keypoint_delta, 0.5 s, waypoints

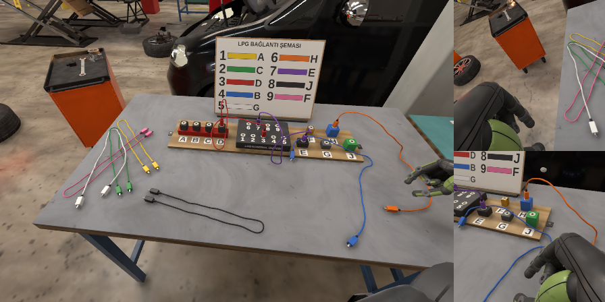R 495 454 317, -59 80 5, 9 0 100, 12, tips 15 28 124, 15 66 125, 6 44 74, -10 40 66, -22 39 60. L -514 342 259, 15 99 7, 45 0 -89, 12, tips 15 -28 124, 15 -65 125, 6 -44 74, -10 -40 66, -21 -39 60. Base. Head -16 45. Camera 1378, 0 71 70, 100 0 0

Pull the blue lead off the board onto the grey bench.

R384458649566535504570535494t500500500i500500500m500500500r500501500l500500500 L500500501502501496498501504i500500500m500500500r500500499l500500500 B500500500
